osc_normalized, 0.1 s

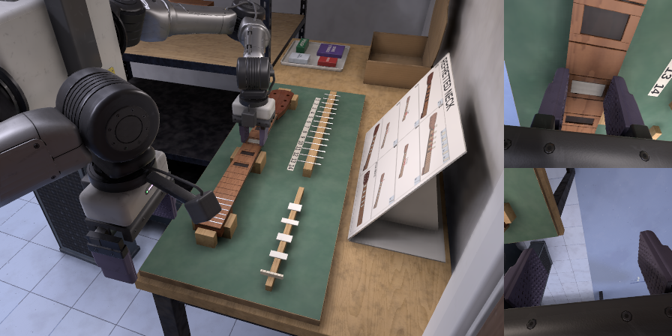R 380 -300 274, 0 0 -100, 0 -100 0, 94. L 365 231 76, 0 0 -100, 100 -2 0, 38. Base. Camera 606 -572 638, -23 75 -62, 96 29 -1

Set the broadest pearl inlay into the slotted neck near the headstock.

[0.000, 0.000, 0.000, 0.000, 0.000, 0.000, -1.00, 0.005, -0.002, 0.019, 0.000, 0.000, 0.000, 0.02, 0.000, 0.000, 0.000]
